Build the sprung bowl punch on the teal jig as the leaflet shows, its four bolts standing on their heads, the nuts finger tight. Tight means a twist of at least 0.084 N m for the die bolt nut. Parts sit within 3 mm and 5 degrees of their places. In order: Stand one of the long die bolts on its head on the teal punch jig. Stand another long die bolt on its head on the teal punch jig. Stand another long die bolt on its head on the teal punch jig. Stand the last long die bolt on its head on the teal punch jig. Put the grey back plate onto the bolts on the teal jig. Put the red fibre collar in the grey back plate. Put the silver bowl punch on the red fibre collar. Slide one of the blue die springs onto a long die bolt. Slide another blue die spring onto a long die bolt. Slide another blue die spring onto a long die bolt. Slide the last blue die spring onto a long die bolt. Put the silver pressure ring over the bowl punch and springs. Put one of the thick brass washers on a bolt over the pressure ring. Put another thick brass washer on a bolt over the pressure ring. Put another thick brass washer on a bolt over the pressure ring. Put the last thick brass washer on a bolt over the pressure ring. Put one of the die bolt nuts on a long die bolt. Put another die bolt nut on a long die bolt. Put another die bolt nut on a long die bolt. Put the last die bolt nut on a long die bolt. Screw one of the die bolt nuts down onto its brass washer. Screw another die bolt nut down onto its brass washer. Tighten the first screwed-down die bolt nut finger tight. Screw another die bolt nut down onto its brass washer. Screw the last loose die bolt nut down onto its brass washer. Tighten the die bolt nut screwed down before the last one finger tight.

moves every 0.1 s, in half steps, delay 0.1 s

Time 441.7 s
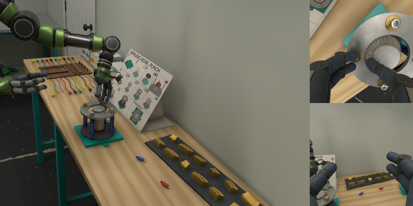C526 R416605494596483524522491403086t500448646i512551646m488551647e369578385 L455655569501600501454502411016t500517646i512484647m488484646e381577566

Li500495502
L491504497498504502500
hold
Li500497501
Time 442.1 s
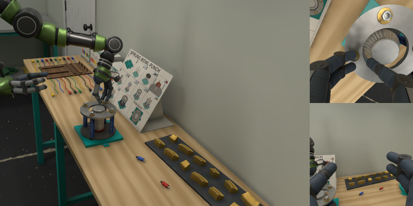C526 R416604494596483524522491403086t500448646i512551646m488551647e370578385 L454655569501600501450501414017t500517646i512482647m488484646e382577566

L498504498498484500500
L503500495498442500500i500498501
L509496494498398500500
L511496496496370501500i500498501
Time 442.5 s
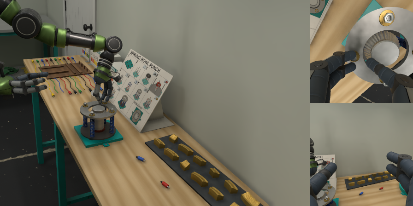C526 R416605494596483524522491403086t500448646i512551646m488551647e370578385 L455655569501600502466502406017t500517646i512483647m488484646e377581566

L514496498496360499500i500499500
L514496502498358498500i500502499
L513496506498358498500i500503499
L512496510500358498500
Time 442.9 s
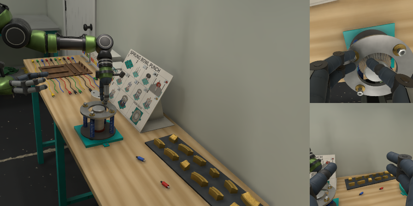C526 R416604494596483524522491403086t500448646i512551646m488551647e370578385 L458655569499600501545501411017t500517646i512482647m488484646e366591563

L510500512500360498500
L509504515500362498500
L506508513499390496500
L501512504499470496500
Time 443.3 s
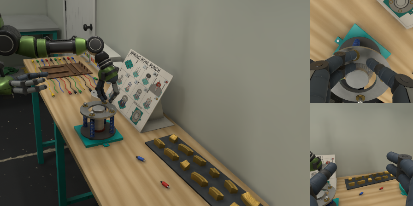C526 R416604494596483524522491403086t500448646i512551646m488551647e370578385 L460655571499600500596501472016t500517646i512484647m488484646e359596559

L495514493500554498500
L487514486500612502500
L485514484500636500500
L483512485498644500500
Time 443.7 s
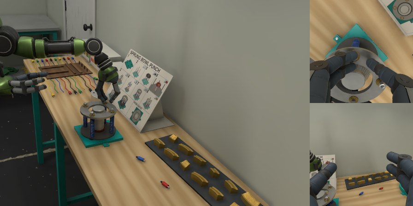C526 R416604494596483524522491403086t500448646i512551646m488551647e369578385 L460656570499600501586501449015t500517646i512486645m488484646e362594561

L482510487498646500500i500497502
L478510490496646501500
L477508494496646501500i500496503
L475504498496646503500i500495503
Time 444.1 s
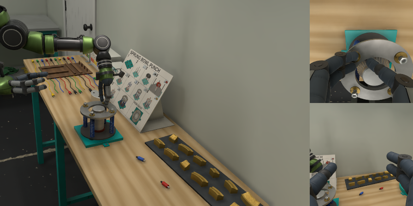C526 R416604494596483524522491403086t500448646i512551646m488551647e369578385 L457656569501600502520502402015t500517646i512486645m488484646e372586565

L478498500494626503500
L487494496494544503500i500495504
L499492494494456503500i500495503
L509494494496390503500
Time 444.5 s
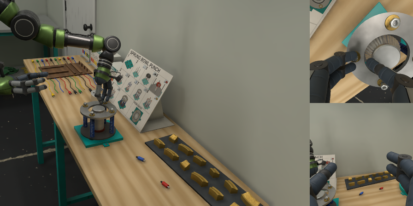C526 R416605494596483524522491403086t500448646i512551646m488551647e369578385 L455655569501600501467501406016t500517646i512484647m488484646e377581566

L511496496498366500500i500498501
L513494502498360500500i500502499
L513496506498358498500i500503498
L514496510498358498500
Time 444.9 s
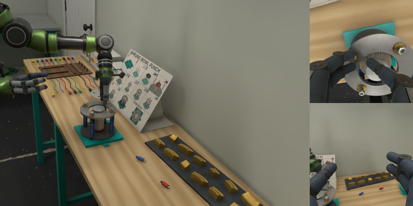C526 R416604494596483524522491403086t500448646i512551646m488551647e370578385 L458655569499600501541501409017t500517646i512482648m488484646e366591563

L512500512500358498500
L509504515500360498500
L506508513502378498500
L501510504501454496500
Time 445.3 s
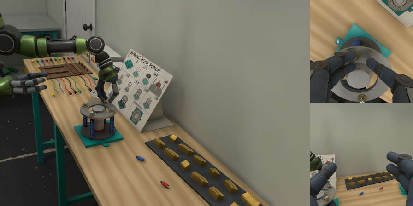C526 R416604494596483524522491403086t500448646i512551646m488551647e370578385 L460655571499600500595501469016t500517646i512484646m488484646e359596559

L497512492502540498500
L488514488500604500500i500500501
L485512486498632500500
L483510485498642500500
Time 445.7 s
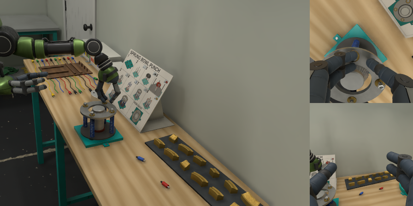C526 R416604494596483524522491403086t500448646i512551646m488551647e369578385 L460656571499600501588501452015t500517646i512486645m488484646e361594561

L482510487496646501500i500497503
L480510489496648501500i500496503
L476508492496648501500i500495504
L475504496496646503500
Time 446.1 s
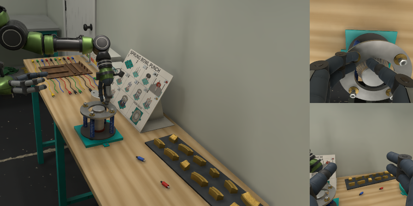C526 R416604494596483524522491403086t500448646i512551646m488551647e369578385 L458656569501600502524502403015t500517646i512487645m488484646e372586565

L475500498496636503500i500494504
L486496498495562505500i500494504
L497492494494472503500i500494503
L507494495496398503500
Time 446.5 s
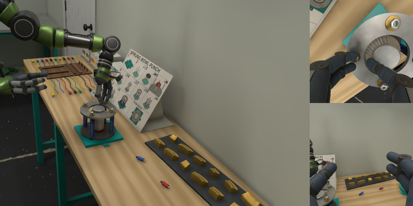C526 R416605494596483524522491403086t500448646i512551646m488551647e369578385 L455655569501600501464502407016t500517646i512484647m488484646e378580566

L511496496498368500500
L512494500498360498500i500502499
L513496504498358498500i500503498
L514498508498358498500i500503498
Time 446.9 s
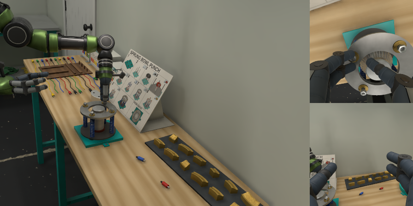C526 R416604494596483524522491403086t500448646i512551646m488551647e370578385 L458655569499600501537501407017t500517646i512481648m488484646e367590563

L512498512500358498500
L509502515500360498500
L507506515501368496500
L503510508499436496500
